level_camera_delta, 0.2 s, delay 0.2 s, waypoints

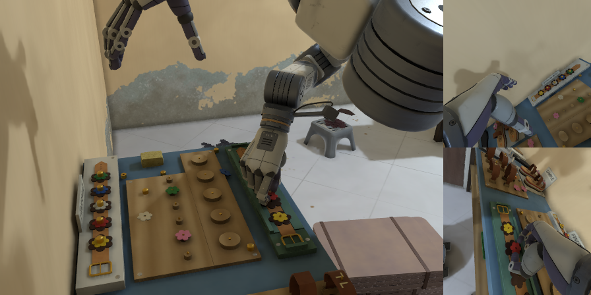R 88 529 749, 0 100 0, -44 0 -90, 14, tips 17 27 107, 18 66 108, 7 45 62, -10 43 56, -22 42 51. L -93 191 625, 0 100 0, 99 0 14, 96, tips 15 12 123, 21 -106 124, 4 -106 125, -13 -107 122, -28 -104 102. Base. Camera 546, -1 48 88, 100 1 0

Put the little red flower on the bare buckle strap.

R500506500500500500486t500503498i501495498m500500500r501499500l501499501 L500500500 B499500500
